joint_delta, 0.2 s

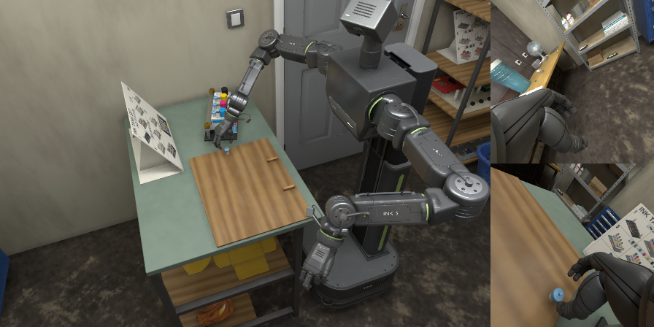R joints 82 69 -114 106 46 -30 49, 501 -308 65, 0 0 -100, 97 26 0, 44, tips 12 11 104, 20 67 105, 5 68 105, -9 34 56, -18 34 49. L joints 97 90 -99 111 57 -68 62, 472 487 231, 0 0 -100, -82 -57 0, 39, tips 13 -13 105, 20 -65 106, 6 -65 105, -9 -34 56, -18 -33 50. Torso joints 761. Base. Camera 733 930 1127, -18 -70 -69, -95 31 -7

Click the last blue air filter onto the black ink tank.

R501501499497504503495499t500500500i500500500m500500500r500500500l500500499 L500500500500500500500501t500500500i500500500m500499500r500500500l500500499 B500500500
